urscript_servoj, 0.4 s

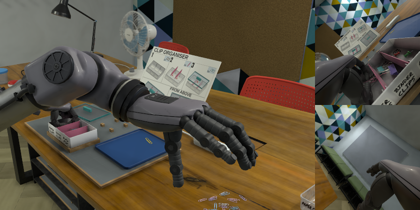R joints 25 0 95 150 55 -160, 691 -244 335, 47 -31 -83, 79 -27 55, 96, tips 15 -12 123, 26 105 124, 5 106 125, -16 106 122, -40 102 103. L joints -43 29 88 -57 -30 105, 223 500 42, 14 22 -97, -81 -54 -24, 0, tips 15 -35 109, 21 -54 110, 5 -45 63, -12 -43 56, -28 -40 51. Torso joints 566. Base. Camera 636 -648 589, -5 93 -37, 100 5 0
servoj([0.4369, -0.0003, 1.6571, 2.6162, 0.9593, -2.7933]) # right
rq_move(0) # right
set_thumb([0.015, -0.012, 0.123]) # right
set_index([0.026, 0.105, 0.124]) # right
set_middle([0.005, 0.106, 0.125]) # right
set_ring([-0.016, 0.106, 0.122]) # right
set_little([-0.040, 0.102, 0.103]) # right
servoj([-0.7453, 0.5010, 1.5412, -0.9970, -0.5165, 1.8405]) # left
rq_move(255) # left
set_thumb([0.015, -0.035, 0.109]) # left
set_index([0.021, -0.054, 0.110]) # left
set_middle([0.005, -0.045, 0.063]) # left
set_ring([-0.012, -0.043, 0.056]) # left
set_little([-0.028, -0.040, 0.051]) # left
set_torso([0.566])
set_base([0.000, 0.000, 0.0000])

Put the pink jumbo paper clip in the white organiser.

servoj([-0.7448, 0.5001, 1.5418, -0.9958, -0.5172, 1.8384]) # left
rq_move(248) # left
set_thumb([0.015, -0.032, 0.109]) # left
set_index([0.021, -0.058, 0.110]) # left
set_middle([0.005, -0.044, 0.065]) # left
set_ring([-0.012, -0.041, 0.057]) # left
set_little([-0.028, -0.039, 0.052]) # left
